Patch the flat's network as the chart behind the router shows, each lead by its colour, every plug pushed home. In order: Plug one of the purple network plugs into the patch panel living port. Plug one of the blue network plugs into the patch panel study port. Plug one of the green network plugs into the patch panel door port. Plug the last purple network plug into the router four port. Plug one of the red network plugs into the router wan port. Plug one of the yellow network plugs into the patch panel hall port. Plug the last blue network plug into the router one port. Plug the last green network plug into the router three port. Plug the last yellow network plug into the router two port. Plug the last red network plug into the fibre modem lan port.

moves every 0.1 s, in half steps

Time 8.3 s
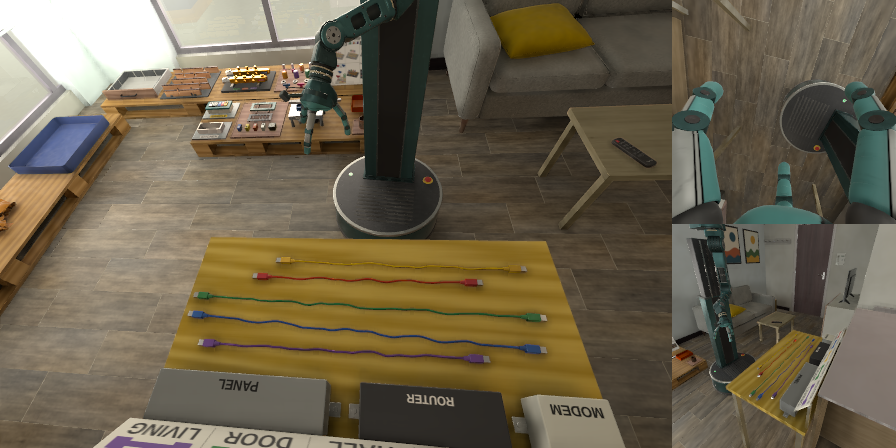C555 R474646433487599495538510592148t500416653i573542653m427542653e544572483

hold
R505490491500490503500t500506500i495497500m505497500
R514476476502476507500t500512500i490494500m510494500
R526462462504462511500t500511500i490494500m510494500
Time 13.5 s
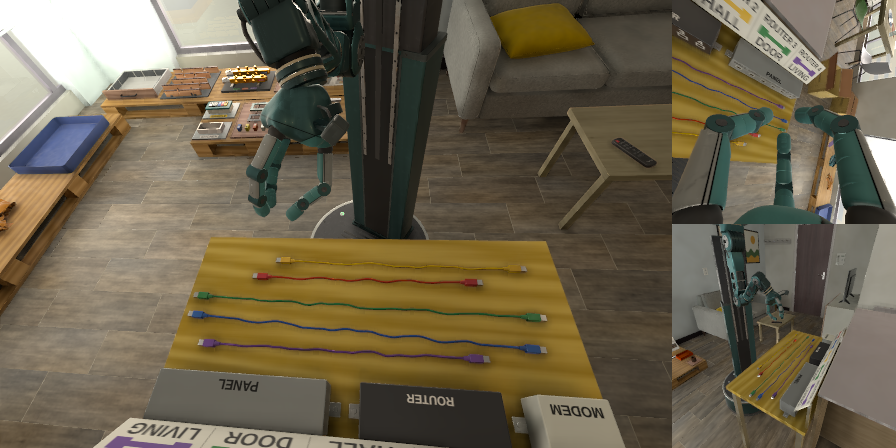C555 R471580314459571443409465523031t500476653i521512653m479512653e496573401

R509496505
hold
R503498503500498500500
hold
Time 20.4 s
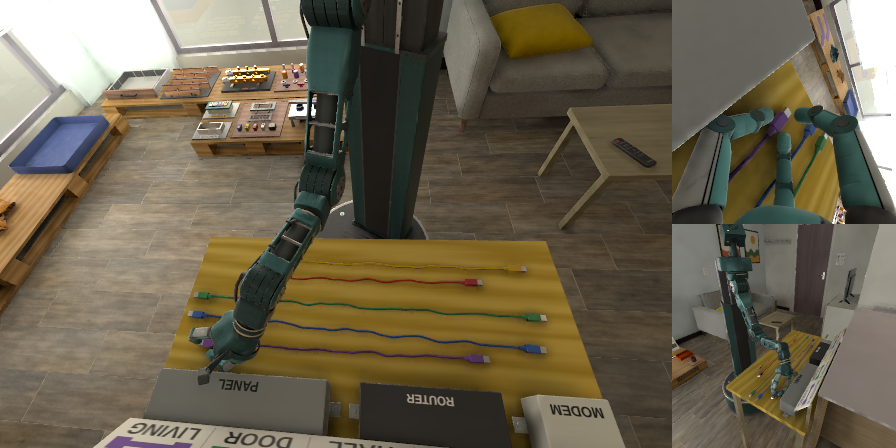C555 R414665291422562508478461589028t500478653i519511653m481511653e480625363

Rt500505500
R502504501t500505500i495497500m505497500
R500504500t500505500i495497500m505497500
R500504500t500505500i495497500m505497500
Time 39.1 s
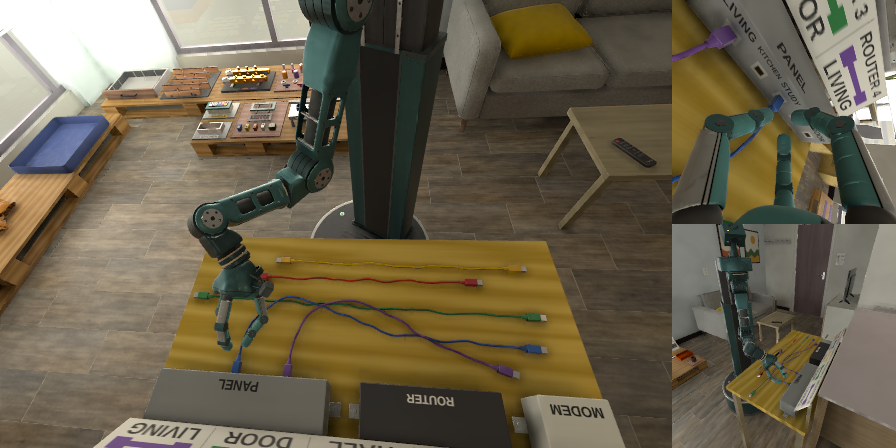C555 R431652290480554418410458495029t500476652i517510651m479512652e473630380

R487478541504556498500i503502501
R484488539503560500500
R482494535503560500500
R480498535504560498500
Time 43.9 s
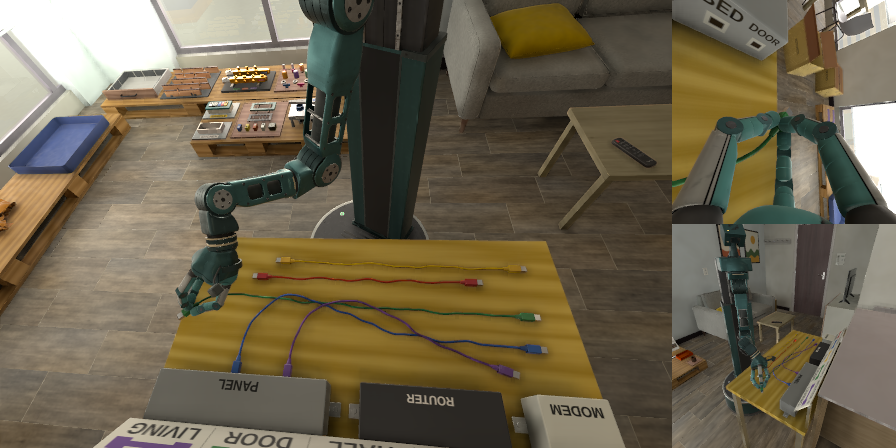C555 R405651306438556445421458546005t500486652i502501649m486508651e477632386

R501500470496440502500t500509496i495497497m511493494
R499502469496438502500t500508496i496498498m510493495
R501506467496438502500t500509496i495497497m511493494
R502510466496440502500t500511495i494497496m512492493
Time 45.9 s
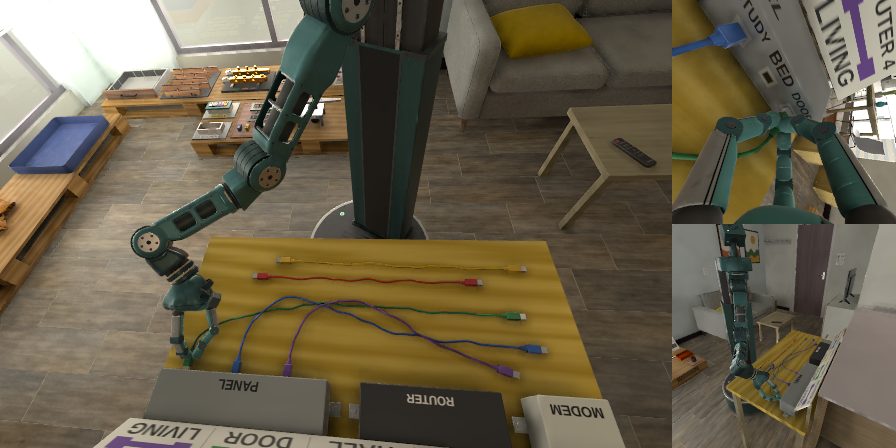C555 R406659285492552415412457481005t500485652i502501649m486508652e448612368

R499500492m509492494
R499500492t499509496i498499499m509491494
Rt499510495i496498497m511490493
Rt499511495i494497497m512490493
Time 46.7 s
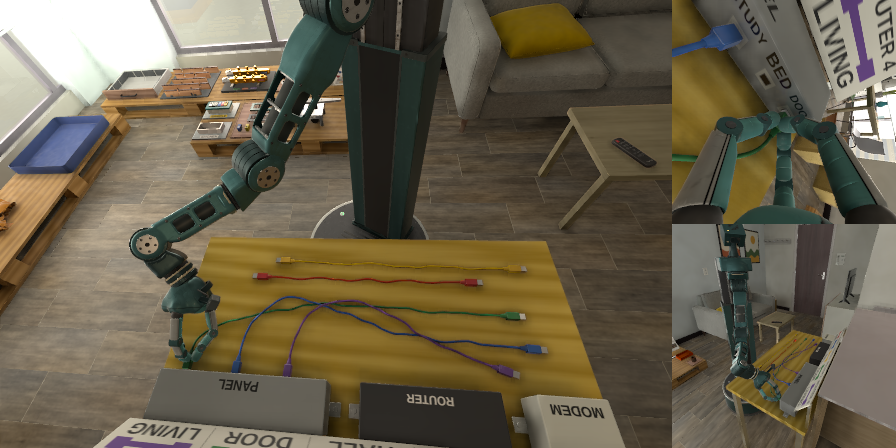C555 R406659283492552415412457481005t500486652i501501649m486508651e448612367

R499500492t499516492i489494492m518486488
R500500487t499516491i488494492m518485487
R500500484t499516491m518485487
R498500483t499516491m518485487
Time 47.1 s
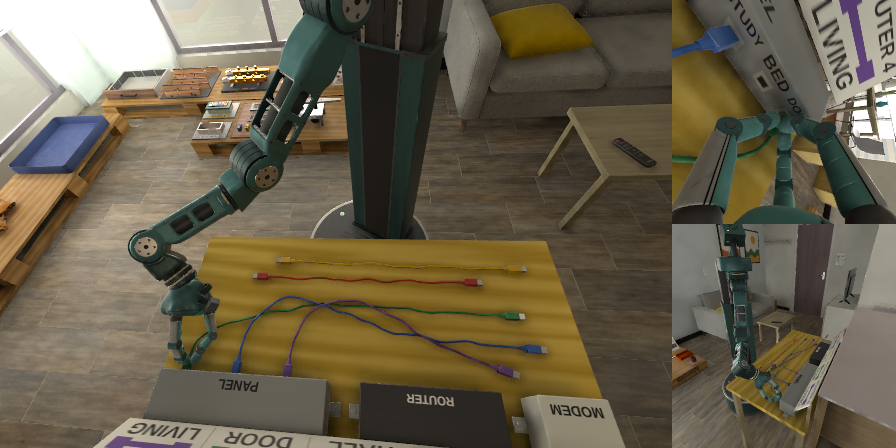C555 R406659282492552415412457481004t500486651i501501648m487508651e447611366

R498500483t499516491m518485487
R498500483t499516492m518485488
Rt499516491i490494493m518485487
Rt499516491m518485487
R498502483t499517491m518485487
Rt499517492m518485488
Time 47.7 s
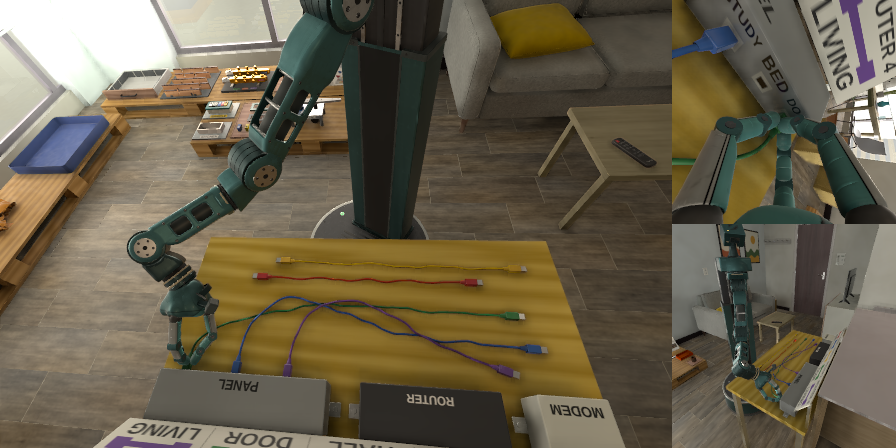C555 R406659282492553415412457481004t500486651i501500648m487508651e447610365

Rt500516492i487492490m519489489
hold
R499500494
R500500503
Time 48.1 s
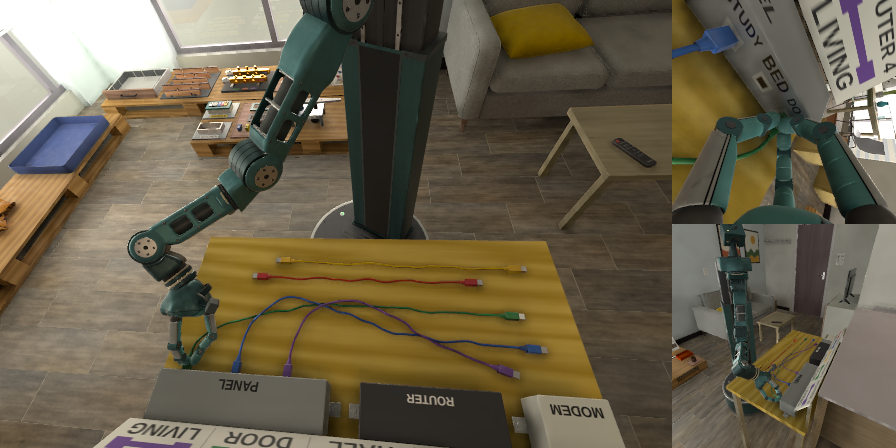C555 R406659282492552415412457481004t500486652i501500648m486508651e447610366

R499500507
hold
R500500497
R500500490t500512494i490494492m515491491
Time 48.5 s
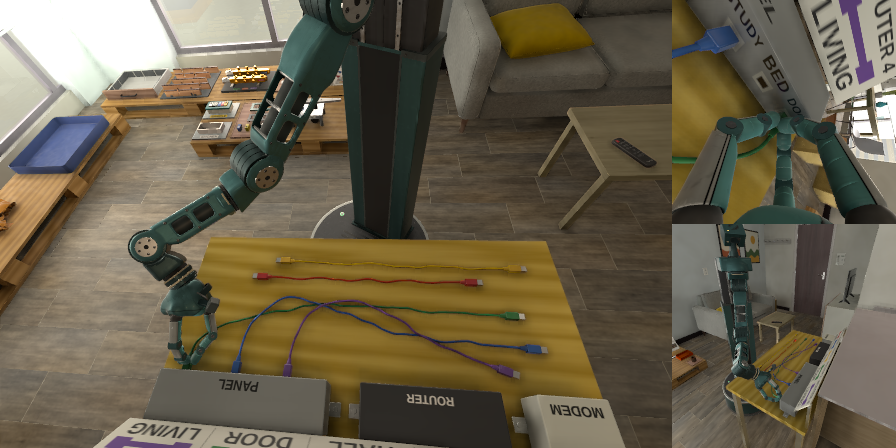C555 R406659282492552415412457481004t500486652i500500648m486508651e447611366

R498500493t500504498i497498498m505497497
R498502499t500499500i501500500m499500500
R499500504t500499500i502501501
R501498508t500499500m498501500
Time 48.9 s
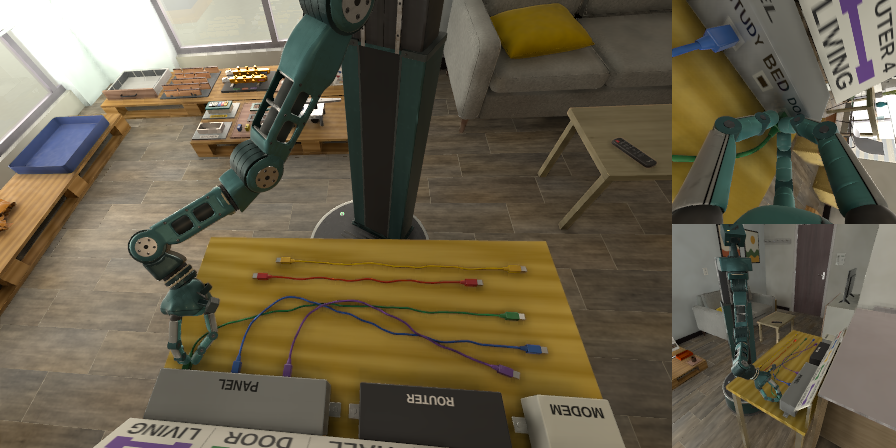C555 R406659282492552415412456481007t500483652i501501648m485509652e447611366

R502494517t500498500i503502500m498501500
R507488523t500495499i508504501m495503500
R526474528500496500500t500492500i515509503m494504501
R553464530500490500500t500495500i515509503m496502500
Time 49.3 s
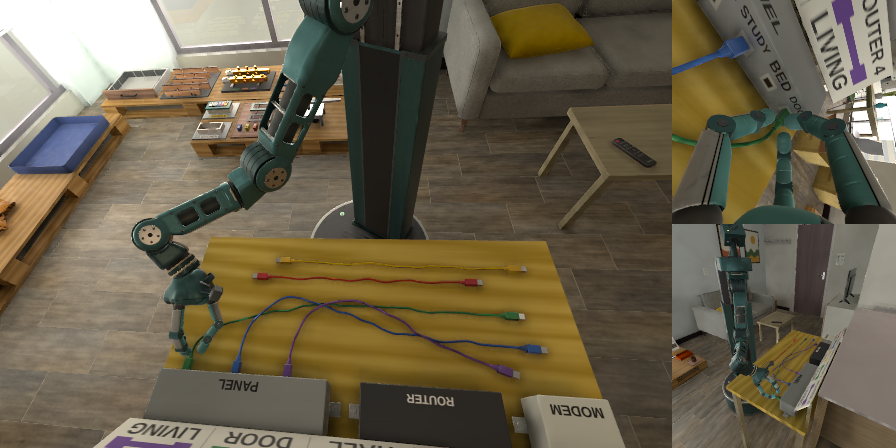C555 R409655287494552415412457480023t500477652i511506650m480512652e450615370

R588466522497486503500i511507503m499501501
R616476512494482508500
R632484501491482508500i503502501
R636488497491482505500
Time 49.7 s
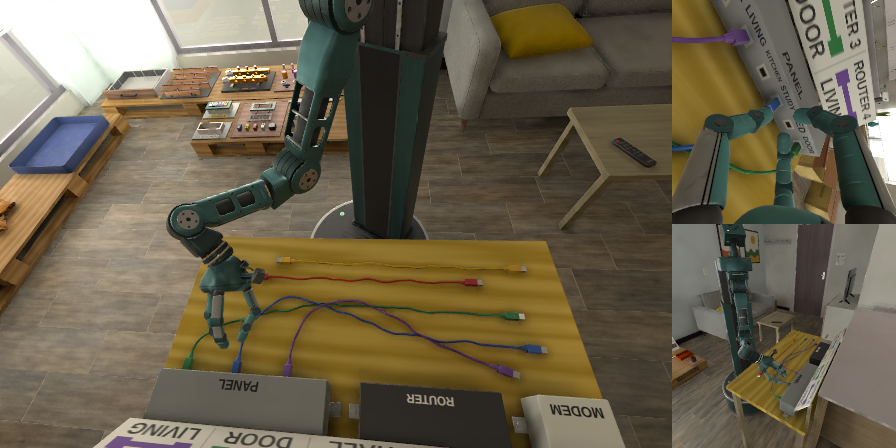C555 R434650289501549413417451472030t500476652i519511652m479512653e465626376

R634492493492480504500
R633496491493476502500
R631500490494474501500
R632502488497474500500
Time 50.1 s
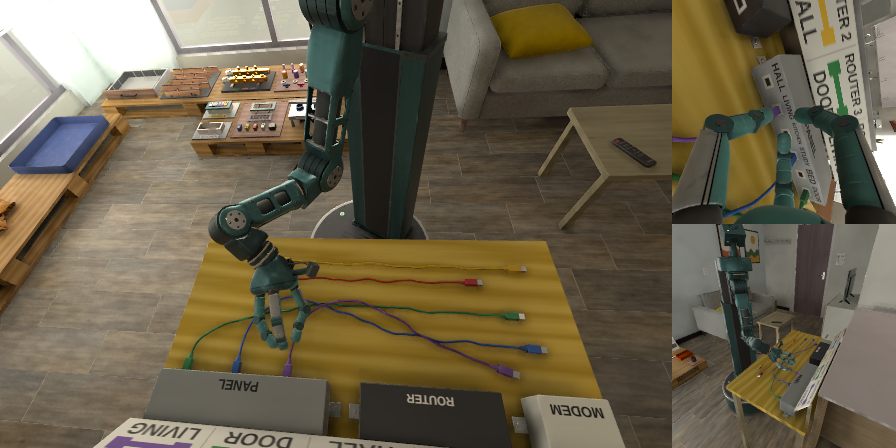C555 R462650287515545412424449460030t500476652i520512652m480512653e478631380

R632502488500472500500
R632502488500470500500
R632504488501468498500
R632506488503468500500
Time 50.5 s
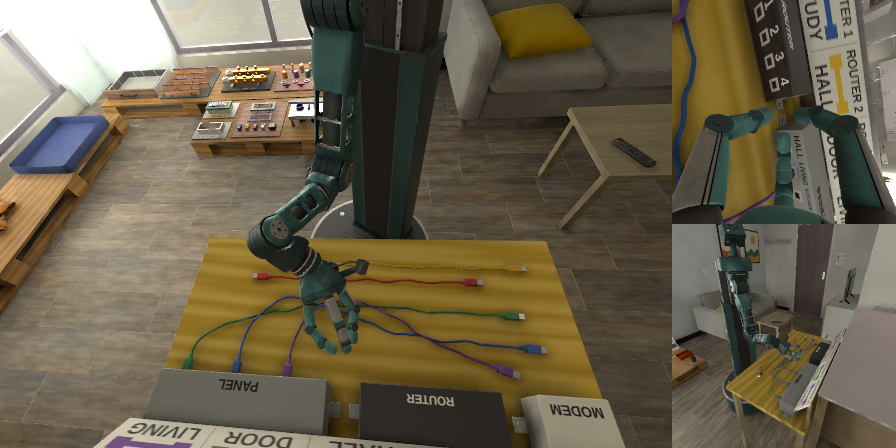C555 R491650284533546418434449445030t500476652i520512652m480512653e486632380

R631508487504466501500
R631510487506464502500
R631510487506464502500
R631512487507462503500
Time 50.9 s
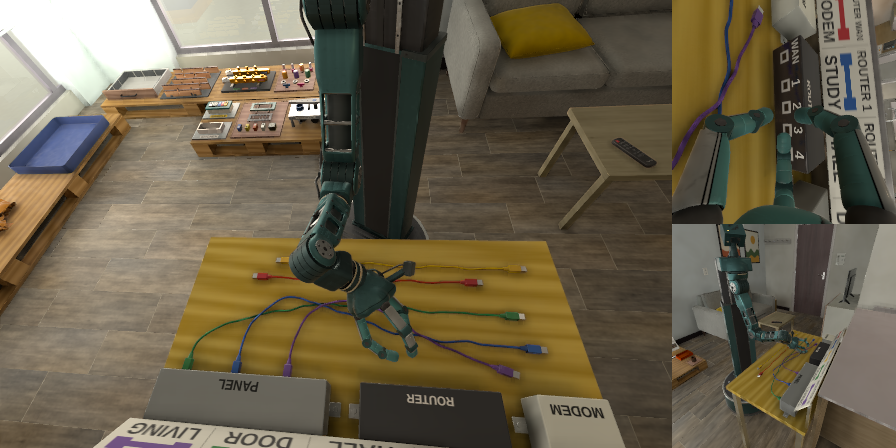C555 R519652281551550430451450428030t500476652i520512652m480512653e491631374

R631514487506460505500
R628516488506460505500
R615518487508458506500
R595520487509458508500
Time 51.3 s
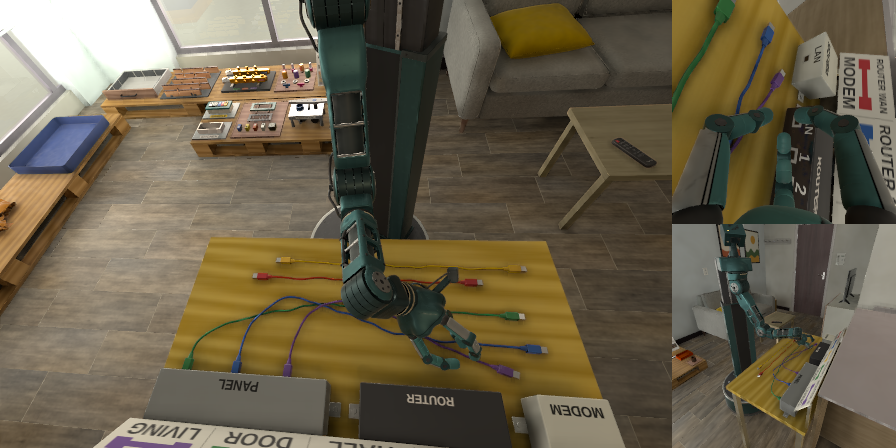C555 R545656279567556451477453415030t500476652i520512652m480512653e498625360

R561516488514464508500
R529510493518474507500
R508504496513486503500
hold
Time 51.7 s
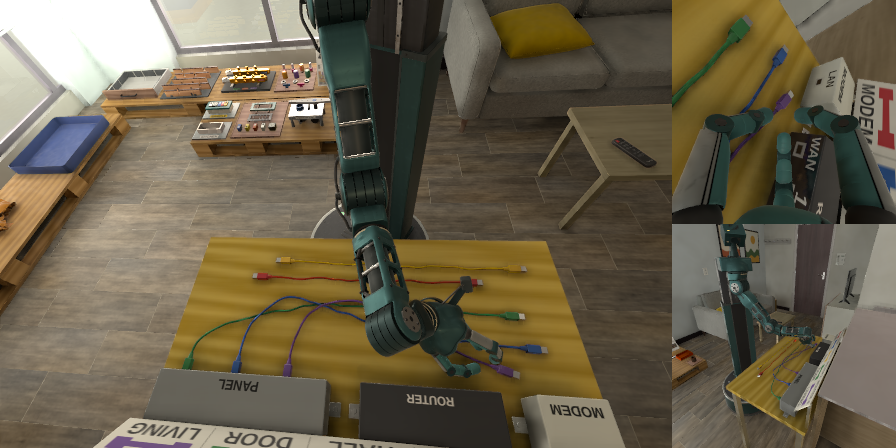C555 R551659278572562468492461408030t500476652i520512652m480512653e502615346

hold
hold
hold
R519500492
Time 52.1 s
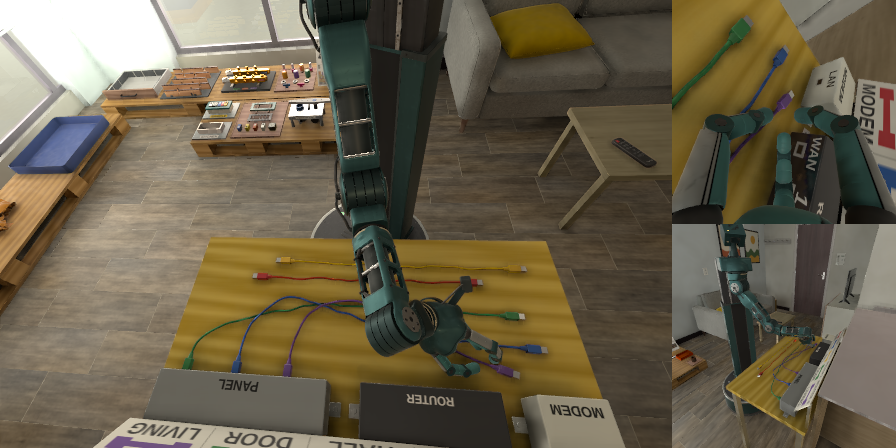C555 R551659278571562467492461408030t500476652i520512652m480512653e502615346

R538504484500498500500
R549512480
R546520481500498500500
R533526488
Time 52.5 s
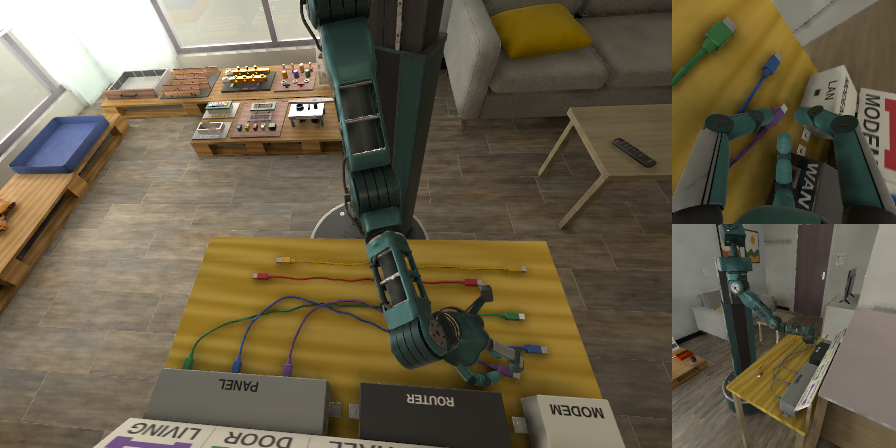C555 R561662274572562469493461408030t500476652i520512652m480512653e506609341

R517528495t500502500i498499500m503498499
R503522500t500504500i496498500m505497499
Rm505497500
R498504499t500504500i496498500m504498500
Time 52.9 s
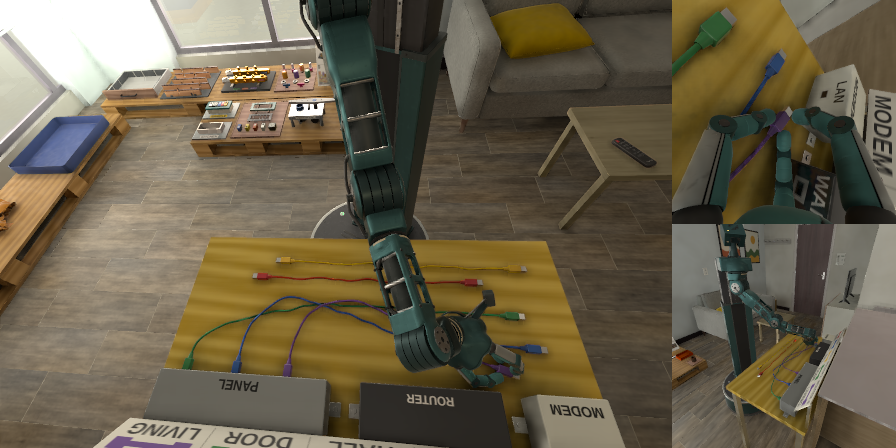C555 R562665273572562468493461408022t500480652i517510652m484509652e508607339

R500504500t500504500i496498500m504498500
Rt500504500i496498500m504497500
R500502500t500504500i496498500m504498500
Rt500499500i496497500m499500500
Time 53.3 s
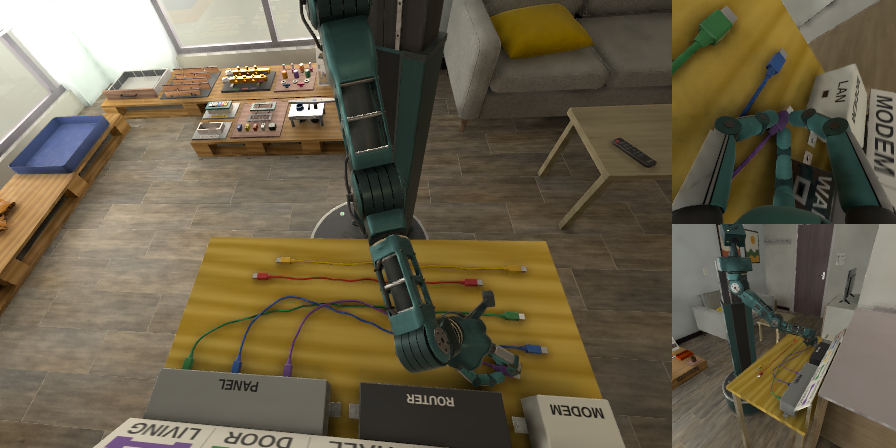C555 R562666273572562468493461408015t500483653i513507653m486508653e508606338

R500502500i496497500
Ri496497500
Ri495497500
Ri495497500
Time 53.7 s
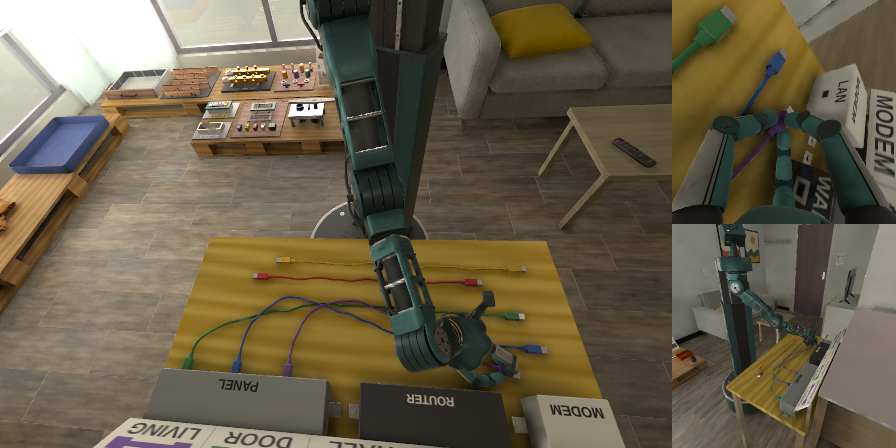C555 R562666273572562468493461408012t500483652i508504653m485509653e508606338

Ri495497500
Rt500503499i495497497m506496497
Rt500508497i491495493m512493494
Rt500511495i488493490m516491491
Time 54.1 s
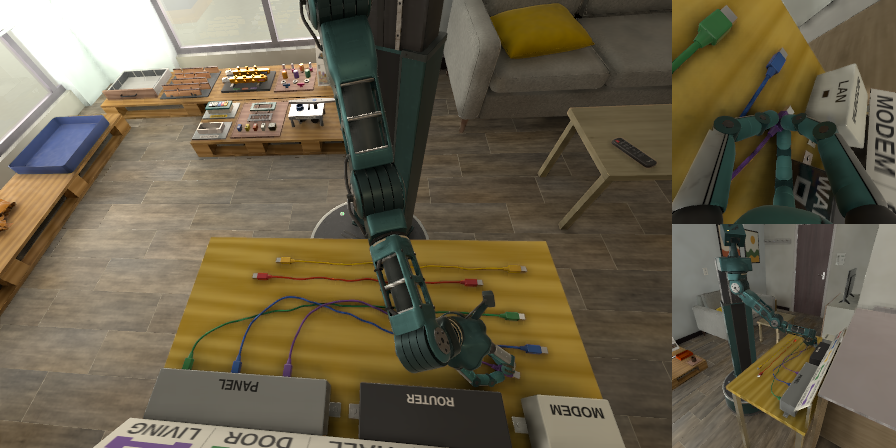C555 R562666273572562468493461408007t500484652i504502651m487508652e508606338

Rt500507497i493496495m510494495
Rt500508496i493496495m511494494
Rt500509496i493496495m512493493
Rt500510495i491495494m514492492
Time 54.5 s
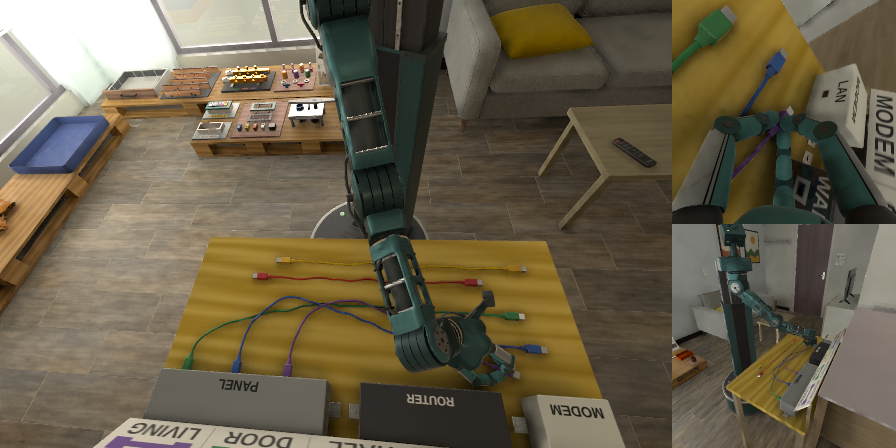C555 R562666273572562468493461408006t500484652i503502650m487507652e508606338

R500496500
R495472503500506500500
R489446507500512500500t500509496i494496496m512493493
R480438512498524499500t500507496i498498498m510494494
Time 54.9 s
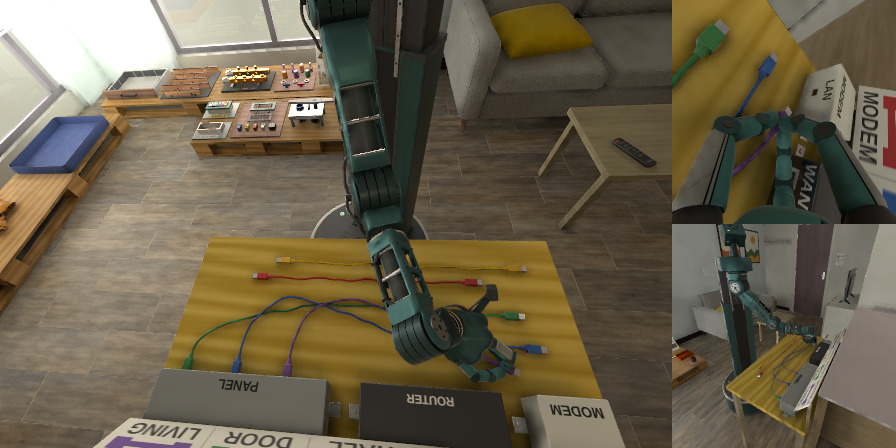C555 R560659274570562464488461409005t500484651i502501649m487507652e507611343

R468444518497536497500t500509496i497498498m511493493
R456452526497544495500t500511495i495496497m513491492
R443460529497550495500m513491492
R431470532495554496500i495496497m513491492
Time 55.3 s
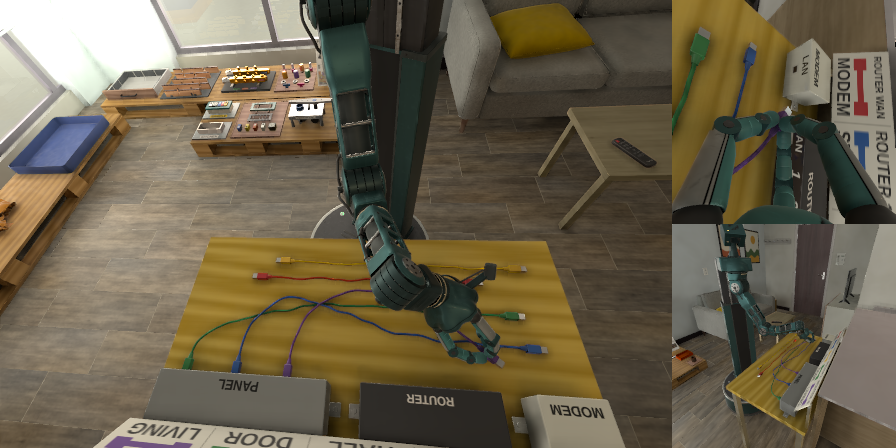C555 R550649279556560442458460419005t500484651i502501650m487507652e502624359

R418480532494558495500i495496497m513491492
R412490529494558495500i496496497m513491492
R406498524494558495500i496497497m513490492
R401504518494558498500t500511494i496497497m513490491
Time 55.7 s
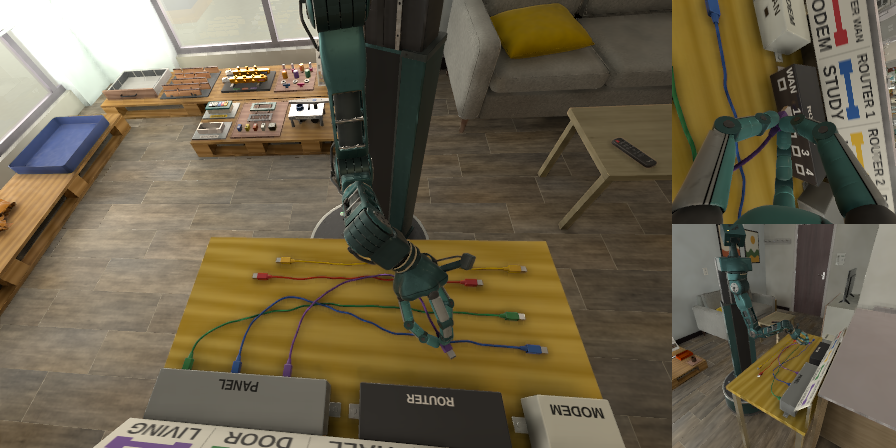C555 R530648285528556422428458445005t500484651i502501650m487507652e498633379

R396512511493558499500t500510495i498498498m512491493
R397520504493556499500t500511495i497497498m513490492
R405532490494550501500t500511494i496497497m513490491
R419538479496538502500i496497498m513490491
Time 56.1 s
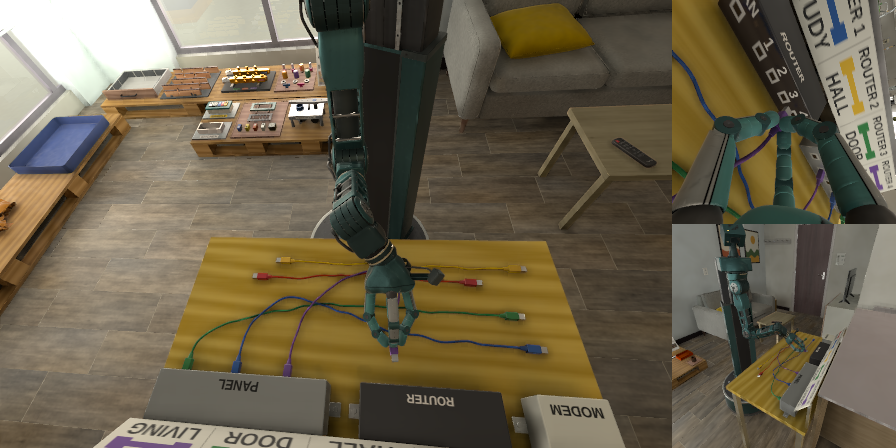C555 R509653284497552415413457477005t500484651i502501650m487507652e496635392

R445540466497522500500i497497498m513490491
R468534466i497497498m513489491
R488518480i497497498m513489491
R497506495i498497499m512490492
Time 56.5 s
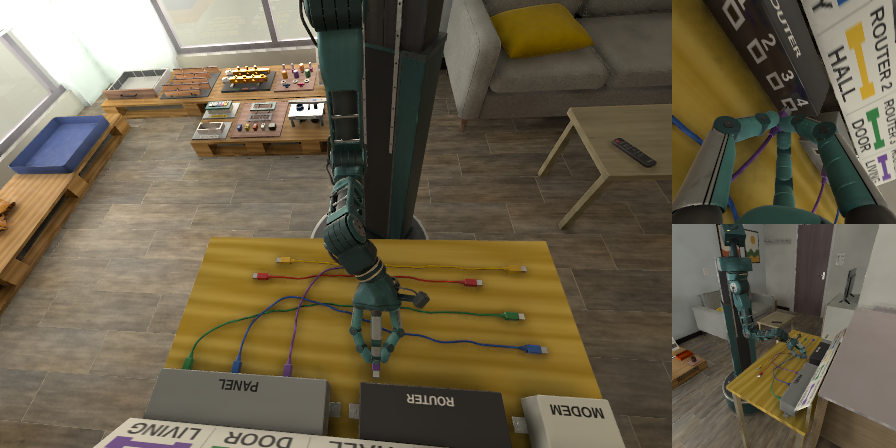C555 R502658279492551415411457483005t500484651i502501650m487507652e495635390

Rt500508496i500499499m509492494
Ri500499499m509491494
R501500498i500499499m509491494
R502502491500502500500i499499500m509491494
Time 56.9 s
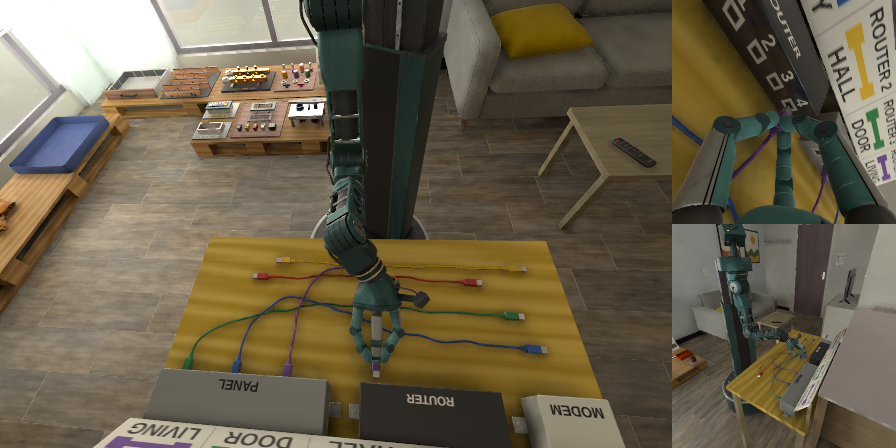C555 R502658279492551415411457483006t500484651i503502649m487507652e495635390

R502506488i499499500m509491494
R499506489i499499500m509491494
R498504490i499499500m509491494
R496504489i499499500m509491494
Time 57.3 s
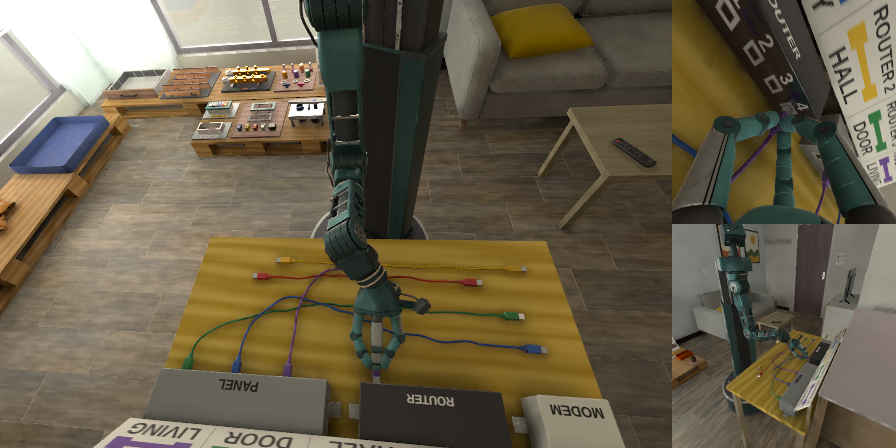C555 R502659276491551415411457484006t500484651i503501650m487507652e495635388

R498502490m509491494
R498500490m509491494
R501498493m509491494
R501498493m509491494
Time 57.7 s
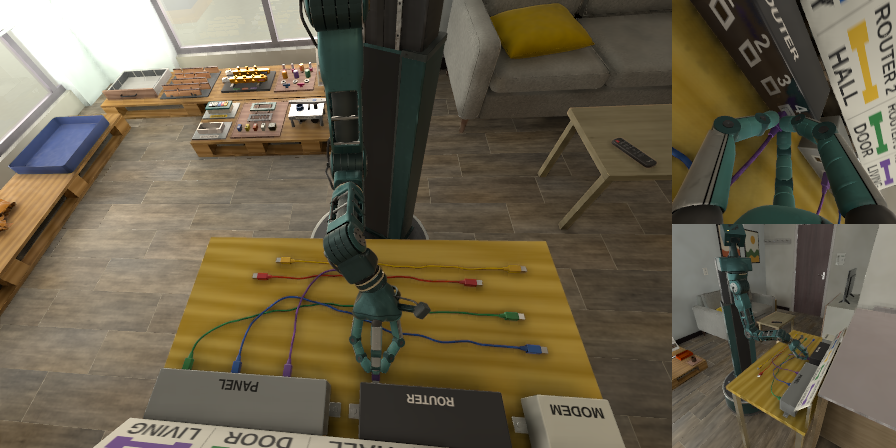C555 R502659275491551415411457484006t500484651i502501650m487507652e495634386

Rm509490494
Rm509490494
Rt500510495i499499499m510490493
Rt500511495i498498499m512488492
Ri498498499m512488492
R500500497i498498499m512488492
R499500492t500514493i494495496m515486489
R500500487t500516491i492494494m518484486
